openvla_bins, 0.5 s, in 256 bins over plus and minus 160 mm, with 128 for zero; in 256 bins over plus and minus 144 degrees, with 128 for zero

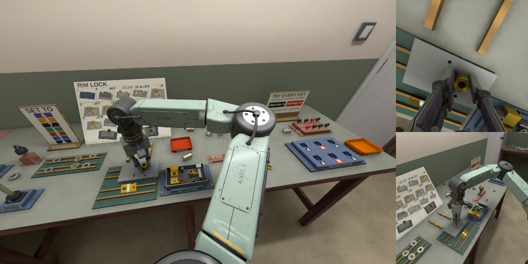R -217 132 573, 0 79 62, 83 -35 44, 24. Base. Camera 490, 0 -79 -61

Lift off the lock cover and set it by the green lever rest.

128 128 128 128 128 128 75 128 128 128
